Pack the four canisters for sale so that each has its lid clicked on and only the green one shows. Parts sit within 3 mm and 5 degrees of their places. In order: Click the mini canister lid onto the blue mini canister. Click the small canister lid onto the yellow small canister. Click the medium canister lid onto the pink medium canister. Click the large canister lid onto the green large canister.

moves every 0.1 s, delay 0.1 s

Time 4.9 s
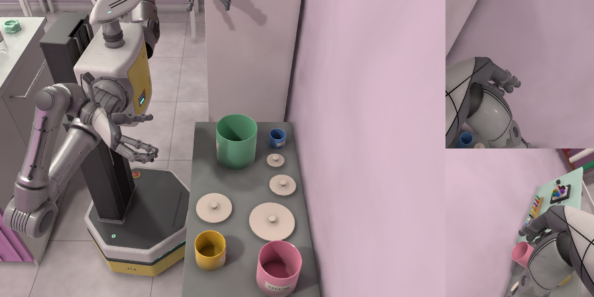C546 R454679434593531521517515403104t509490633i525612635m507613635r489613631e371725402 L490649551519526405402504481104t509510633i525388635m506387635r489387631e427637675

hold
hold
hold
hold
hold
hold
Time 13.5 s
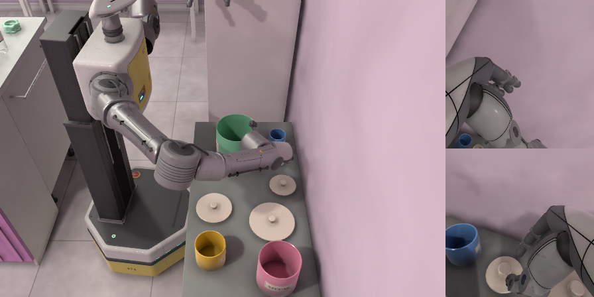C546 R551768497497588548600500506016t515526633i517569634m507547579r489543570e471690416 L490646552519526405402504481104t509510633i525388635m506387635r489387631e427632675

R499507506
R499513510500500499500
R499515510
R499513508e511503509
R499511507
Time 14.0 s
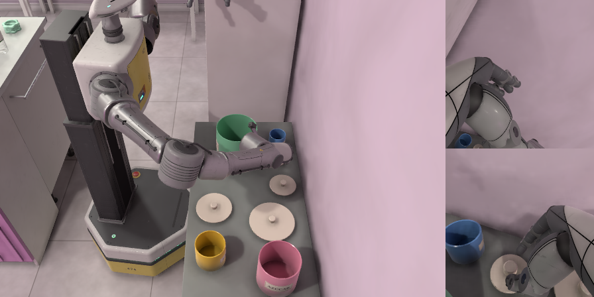C546 R551773500498588548600499506020t514525634i516576635m506547580r489543572e473691418 L490646552519526405402504481104t509510633i525388635m506387635r489387631e427632675

R499509506
R499506504
R499501502
hold
hold
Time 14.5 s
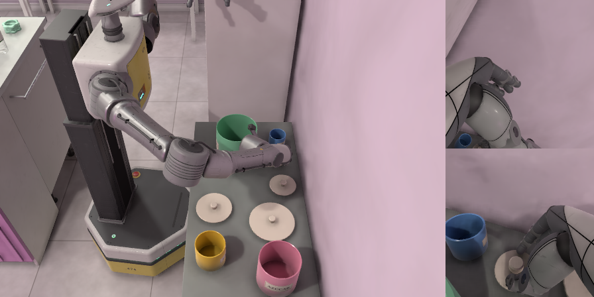C546 R551777502498588548600500506020t514525634i516576635m506547580r489543572e476692420 L490646552519526405402504481104t509510633i525388635m506387635r489387631e427631675

R499499501
R499498501t500502500
Rt501506500i500496500
R499498500t501509500i500493500
Rt501504500i501490500
Rt501503500i500496500
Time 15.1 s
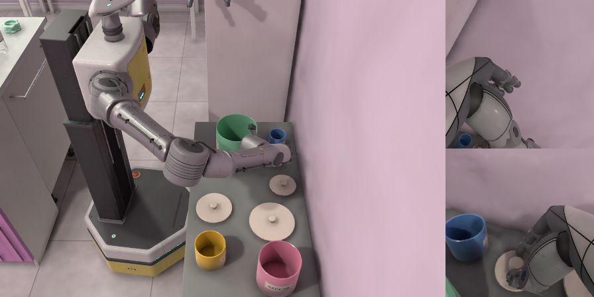C546 R551776502498588548600500506011t515532634i517572635m506547580r489543572e476692420 L490646552519526405402504481104t509510633i525388635m506387635r489387631e427631675

Rt501503500i500496500
Rt500506499i500496499m500500499r500500499
Rt501516495i502484495m501500497r500500497
R499497501t502525490i504475490m501500496
R498488501t503527489i505473488r500500497
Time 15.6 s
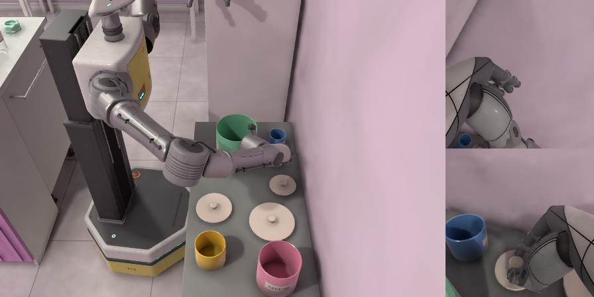C546 R551776502498588548600500506007t516534634i517568635m507547578r489543570e476692420 L490646552519526405402504481104t509510633i525388635m506387635r489387631e427631675

R498475502t503528489i505472488m500500497r500500497
R499461505t502527489m500500497r500500497
R500453512499500500500t502527489m500500497r500500497
R502456527t502527489m500500497r500500497e508474512
R504467541t502527489m500500497r500501497e519479523
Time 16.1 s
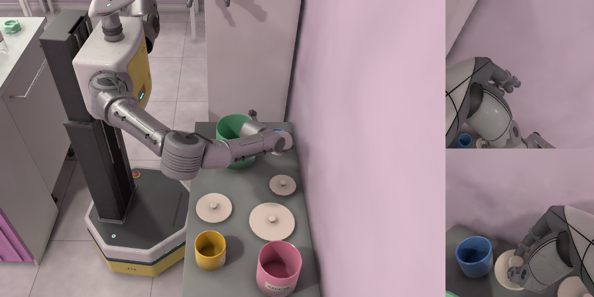C546 R552760505498588548600499505006t516535633i518567635m507547574r489543565e474685419 L490646552519526405402504481104t509510633i525388635m506387635r489387631e427631675

R506485548t502527489i504472488m500500497r500501497e526490529
R506499546t502527489m500500497e528499531
R503511533t502527489m500500497r500501498
R501515517t503527489m500501498
R499511505t502527489m500501498r500501499
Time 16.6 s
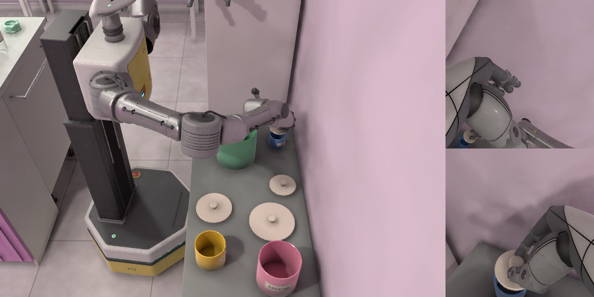C546 R555757526497588547600500505006t516535633i517567635m507547569r489545561e485680432 L490646552519526405402504481104t509510633i525388635m506387635r489387631e427632675

Rt502527489r500502499
Rt502527489
Rt502527489
R499500500t502527489
R499503500t502527489
R498505500t502527489
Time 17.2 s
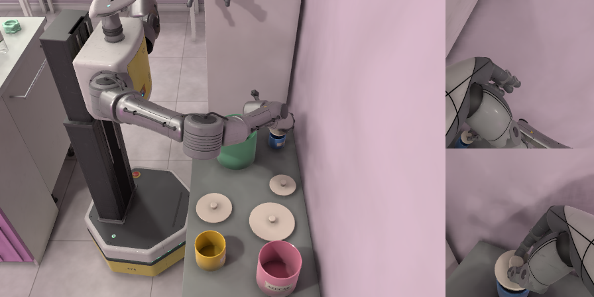C546 R555760526498588548600500505006t516535633i517567635m507548568r489547560e487682434 L490646552519526405402504481104t509510633i525388635m506387635r489387631e427632675

R498507500t502527489
R499507500t502527489
R499506500t502527489
R499505500t502527489
R499505500t502527489
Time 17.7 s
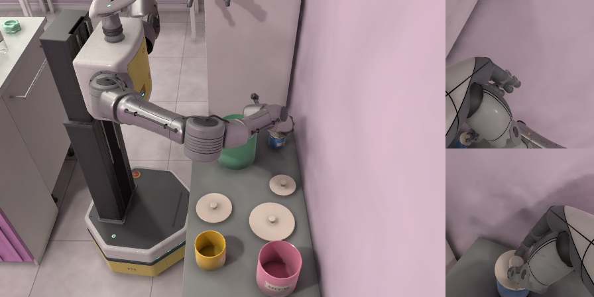C546 R554763526498588548600500505006t516535633i517567635m507548568r489547560e487684434 L490646552519526405402504481104t509510633i525388635m506387635r489387631e427632675

R499505500t502527489
R499506500t502527489
R498509500t502527489
R499512500t502527489
R499515500t502526490
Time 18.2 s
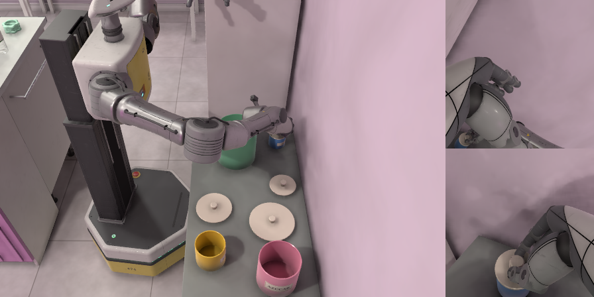C546 R554765526498588548600499505006t516535633i517567635m507548568r489547560e488686434 L489646552519526405402504481104t509510633i525388635m506387635r489387631e427632675

R499514500t503527490
Rt503527490
R499514500t503527490
Rt503527490
R499512500t503527490
R499504500t503527490
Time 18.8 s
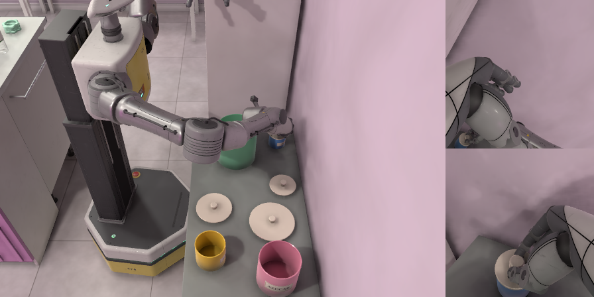C546 R554765526498588548600499505006t516535633i517567635m507548568r489547560e488687434 L489646552519526405402504481104t509510633i525388635m506387635r489387631e427631674

R499492500499501501500t503527490
R498474500500504500500t503527490e497483500
R498456500500508499500t503528489e494472499
R495445499500511499500t503528489e492468499
R494442497500513500500t503528489e490466499
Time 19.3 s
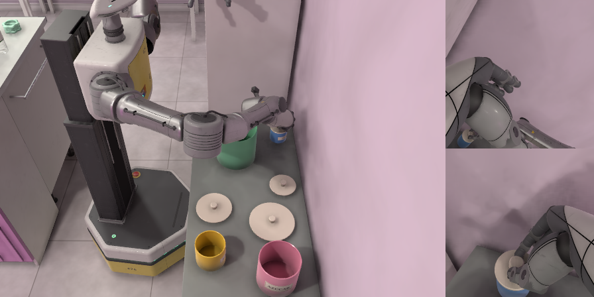C546 R555754526502588548600499498007t516535634i517567635m507548568r489547560e486680433 L490646552519526405402504481104t509510633i525388635m506387635r489387631e427632675

R493442492500515501500t503528489
R491445485499517501500t503528489
R485451475500518500500t503528489
R479459465500519500500t503528489
R475471457500518501500t503528489
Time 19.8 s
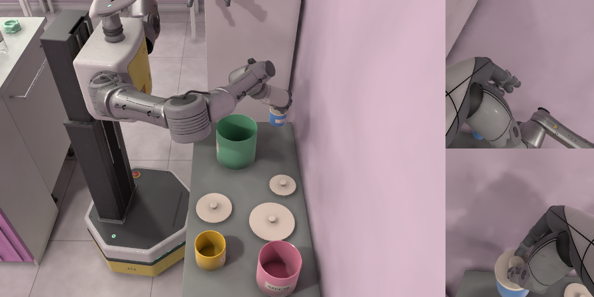C546 R550727518516587546595499469007t516535633i517567635m507548568r489547560e478664430 L490646552519526405402504481104t509510633i525388635m506387635r489387631e427632675

R473483452499517501500t503528489e465485477
R472494449499516501500t503528489e463491475
R471501448500515501500t503528489e462497474
R471505448500514501500t503528489
R471506449499514501500t503528489
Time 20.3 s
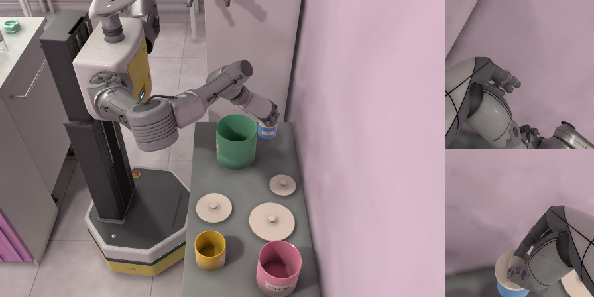C546 R537722494528587540583500444007t516535633i517567635m507548568r489547560e459657418 L490646552519526405402504481104t509510633i525388635m506387635r489387631e427632675

R471507449499514501500t503528489
R471506449499513501500t503528489
R471507448500513501500t503528489
R472506449500513501500t503528489
R472506450500514501500t503528489
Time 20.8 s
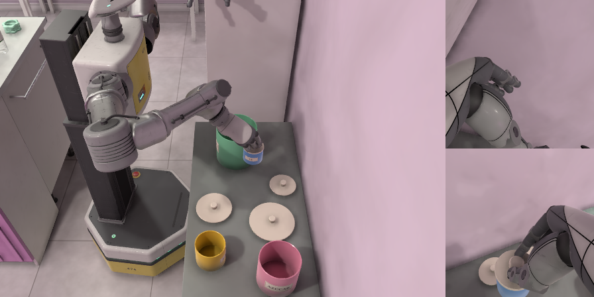C546 R524725467536587533567500426007t516535633i517567635m507548568r489547560e437661406 L490646552519526405402504481104t509510633i525388635m506387635r489387631e427632675

R472506450499514501500t503528489
R472506450499514500500t503528489
R472506450499513500500t503528489
R472506450500513500500t503528489
R472506450500513501500t503528489
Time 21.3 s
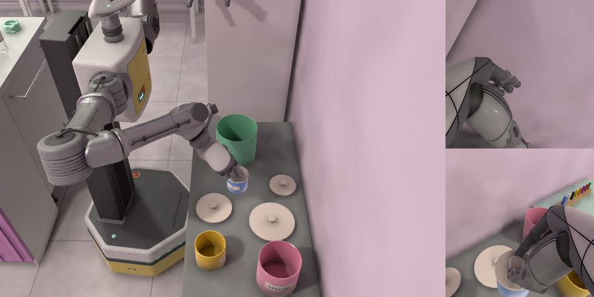C546 R510728441542587523548500412007t516535633i517567635m507548568r489547560e412666400 L490646552519526405402504481104t509510633i525388635m506387635r489387631e427632675

R473506451500512501500t503528489
R473506451499510500500t503528489e456511505
R473508451499510500500t503528489e458512506
R473509453500511500500t503528489
R475513457500514500500t503528489
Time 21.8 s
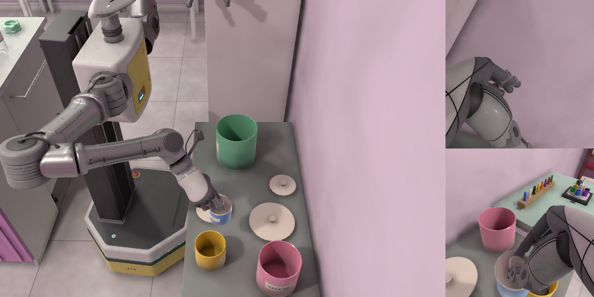C546 R496733415546588515530500405007t516535633i517567635m507548568r489547560e388671402 L490646552519526405402504481104t509510633i525388635m506387635r489387631e427632675

R479515465499515500500t503528489
R487514479499513501500t503528489
R494510491499509501500t503528489
R499505499499505500500t503528489i505473489
Rt503528489
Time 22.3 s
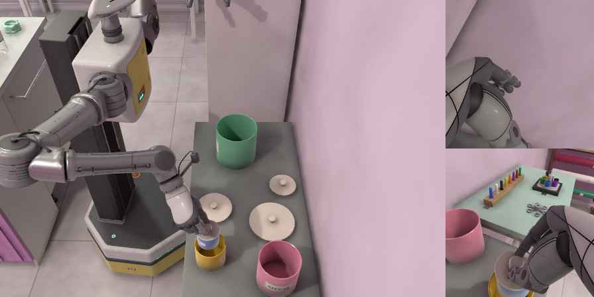C546 R489740402548588505510500401007t516535633i517567635m507548568r489547560e382671404 L490646551519526405402504481104t509510633i525388635m506387635r489387631e427632674

Rt503528489
Rt503528489
Rt503528489
Rt503528489
Rt503528489
R500499502t503528489
Rt503528489
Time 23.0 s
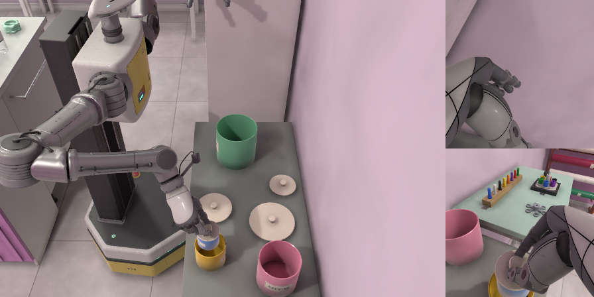C546 R489740402548588504509500400007t516535633i517567635m507548567r489547560e383671403 L490646551519526405402504481104t509510633i525388635m506387635r489387631e427632675

Rt503528489
Rt503528489
Rt503528489
R499503501t503528489
R500510500t502528489
R501519500t502528489
R500527500t502528489
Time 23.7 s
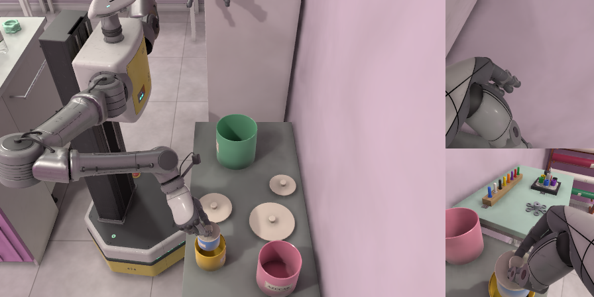C546 R490742402548588504509500400007t516535633i517567635m507548567r489547560e384671403 L490646552519526405402504481104t509510633i525388635m506387635r489387631e427632675

R499533501t502528489
R498536501t502528489
R499532502t502528489
R499524502t502528489
R499514502t502528489
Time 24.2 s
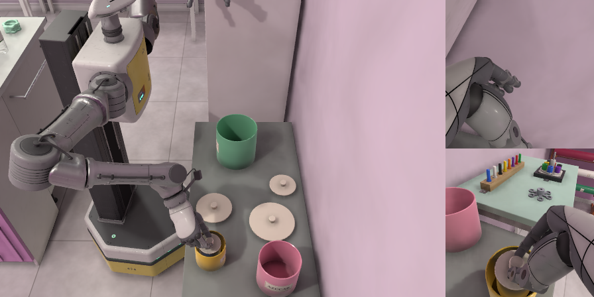C546 R490758402548588505510500400007t516535633i517567635m507548567r489547560e393671401 L490646551519526405402504481104t509510633i525388635m506387635r489387631e427632675

R499505501t502528489
Rt502528489
Rt502528489
Rt502528489
Rt502528489
R499499501t502527490
R499500502t502526491i504475490
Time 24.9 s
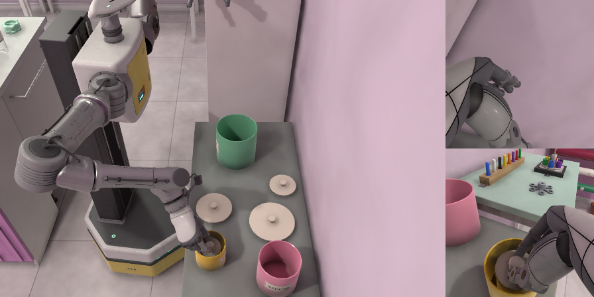C546 R490762402548588504509500400007t516535633i517567635m507548567r489547560e396671400 L490646551519526405402504481104t509510633i525388635m506387635r489387631e427632675

R500501502t502525491
R500501502t502524491i504476491
R500501501t501518494i503482494
R499501501t500506498i501494498
Rt500499500i500500499
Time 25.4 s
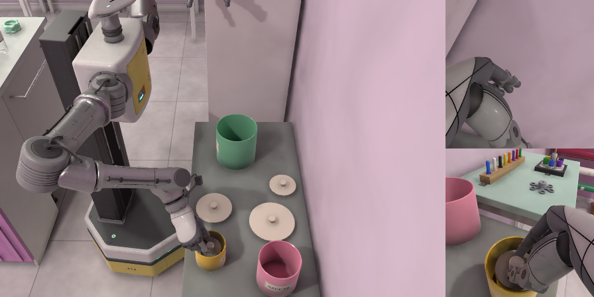C546 R490763402548588504509500400007t516535634i516567635m507548567r489547560e397671400 L490646551519526405402504481104t509510633i525388635m506387635r489387631e427632675

Ri500501500
hold
Rt500499500i500501500
Rt500498500i500502500
Rt499496500i500503500
Rt500497500
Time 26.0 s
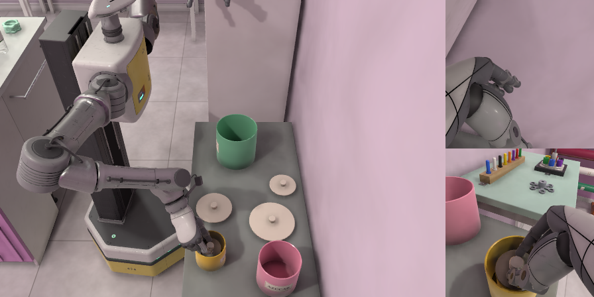C546 R490764402548588504509500400011t515532634i516570635m507548567r489547560e398671400 L490646551519526405402504481104t509510633i525388635m506387635r489387631e427632675

Rm500499506r500498505
Rt500499500r500497507
Rm499501508r500497507
Rm499500505r500499506
Rm499501504
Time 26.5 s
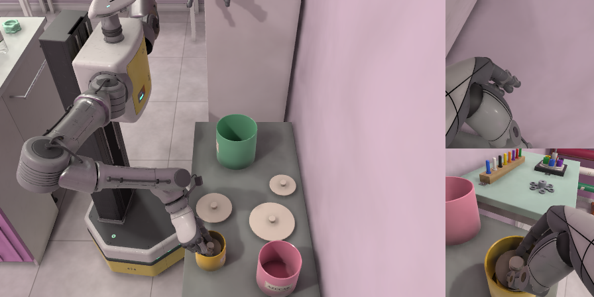C546 R490764402548588504509500400015t515529634i516573635m507547574r489544567e398671400 L490646551519526405402504481104t509510633i525388635m506387635r489387631e427632675

Rr500500503
R500497501m500500502
R500488501m500500502
R501479502500499500500t500497500i500502500
R507477510501495500500i500503500m500500502
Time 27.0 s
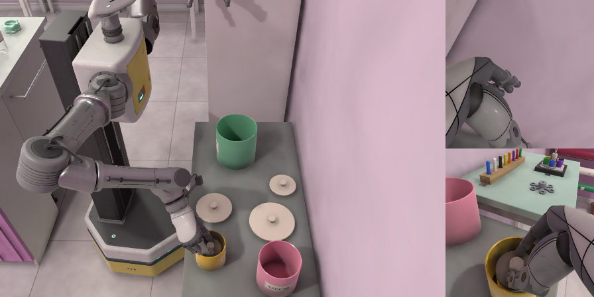C546 R491762402548588504509500400015t515528634i517573635m507548578r489544571e397671400 L490646551519526405402504481104t509510633i525388635m506387635r489387631e427632675

R515481519501490500500
R526490530500489500500m500499501
R534498538500490500500
R538503543500491500500e557498497
R537506544500493500500
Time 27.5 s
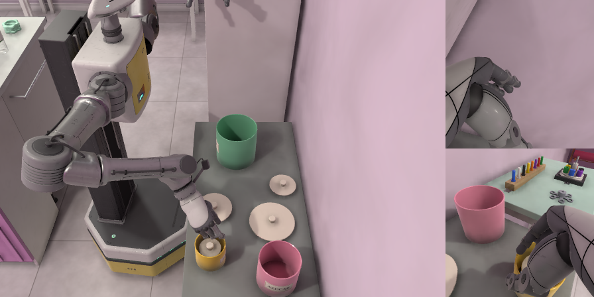C546 R500755413546588511523500403019t515526634i517576635m507547580r489544571e403670400 L490646551519526405402504481104t509510633i525388635m506387635r489387631e427632674

R536506543500493499500
R536508543500492499500
R536507543500491499500
R536508543500491500500e556503514
R537508542500491500500e554503517
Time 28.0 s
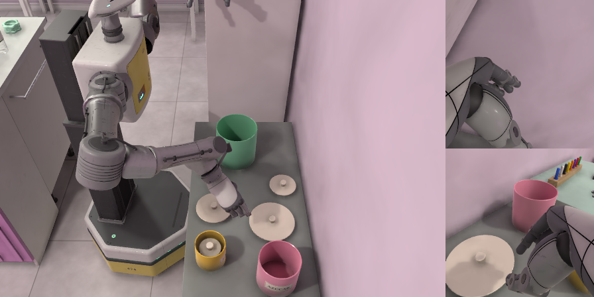C546 R520759435545588518536500407019t515526634i517576635m507547580r489544571e433671401 L490646552519526405402504481104t509510633i525388635m506387635r489387631e427631675

R537508542500491500500e552505519
R536508543500491499500e548507519
R535508542500491499500e545509521
R533508540500491499500e540508522
R531507536500492500500e535508521
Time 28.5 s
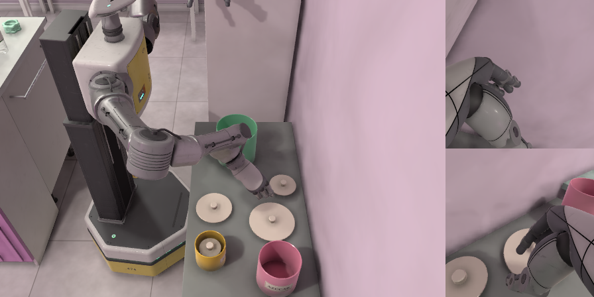C546 R539764457541588524551500414019t515526634i517576635m507547580r489544571e459673411 L490646552519526405402504481104t509510633i525388635m506387635r489387631e427631675

R523504527500494500500e525506516
R515502518501496499500e516504511
R507501509
R502500503500499499500
hold
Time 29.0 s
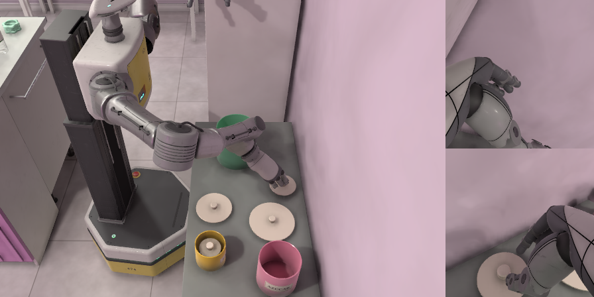C546 R550767469539587529559501419019t515526634i517576635m507547580r489544571e471676419 L490646552519526405402504481104t509510633i525388635m506387635r489387631e427632675

R498499500
R499500500
R502507503
R505515505
R506518506
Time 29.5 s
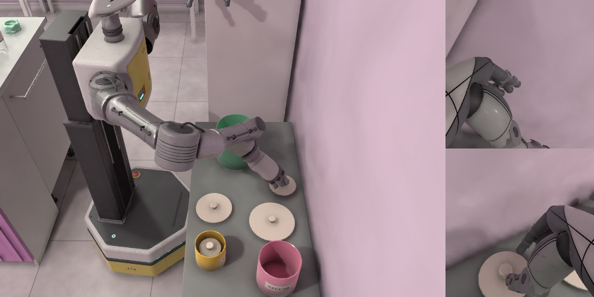C546 R551769470539588529559500419019t515526634i517576635m507547580r489544571e472677419 L490646552519526405402504481104t509510633i525388635m506387635r489387631e427632675

R506515505
R504512504
R503509504500500500500
R501506502
R500502501
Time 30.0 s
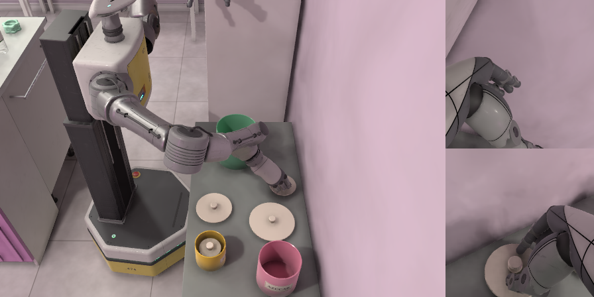C546 R554776472539588529559500419019t515526634i517576635m507547580r489544571e476682422 L490646552519526405402504481104t509510633i525388635m506387635r489387631e427632675

hold
Rt500501500i499499500
Rt501504500i500495500
Rt501508500i500492500
Ri500495500
Rt501507499i501493498m500500499r500500499
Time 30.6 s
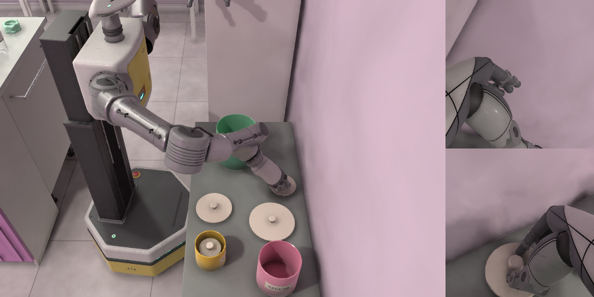C546 R554777472539588529559500419011t515531634i517571636m507547580r489544571e477683422 L490646552519526405402504481104t509510633i525388635m506387635r489387631e427632675

Rt500498500i500499500m500500501r500500501
Rt500505498i501492498m500501500r500500499
Rt501517495i502483495m500500497r500500497
Rt503528490i504473489
Rt503528490m500500496r500500497
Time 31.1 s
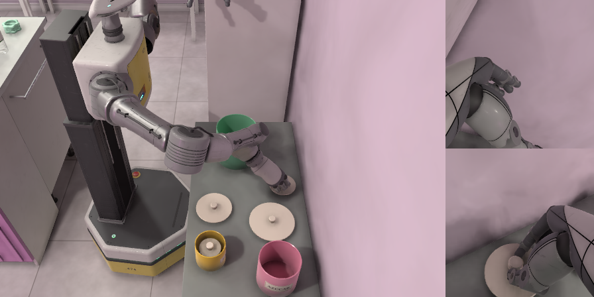C546 R554777472539588529559500419007t516533633i517567635m507547578r489544569e477683422 L490646552519526405402504481104t509510633i525388635m506387635r489387631e427632675

Rt503527489i505474489m500500497r500500497
Rt503526490m500500497r500500497
Rt502525491i504475490m500500497r500500497
Rt502523492i504476491m500500497r500501497
Rt502522492i504477491m500500497r500501497
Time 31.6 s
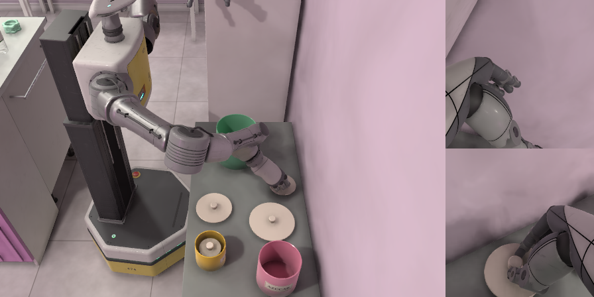C546 R554777472539588529559500419006t516534633i516567635m507547573r489544564e477683422 L490646552519526405402504481104t509510633i525388635m506387635r489387631e427632675

Rt502521493i504479492m500500497r500501497
Rt502520493i504480492m500500497r500501498
R499499499t501519494i503481493m500500497
Rt501519494m500501498r499502499
Rt501519493
